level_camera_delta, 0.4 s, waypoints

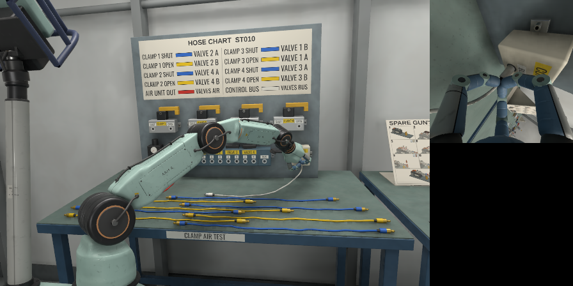R 372 367 1296, 52 62 59, 68 -71 16, 2, tips 0 -11 133, 9 4 130, -4 4 134. Base. Camera 463, -1 19 98, 100 4 0

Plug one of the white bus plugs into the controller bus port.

R500501510500500500498t500512491i491496493m516489486 B500500500
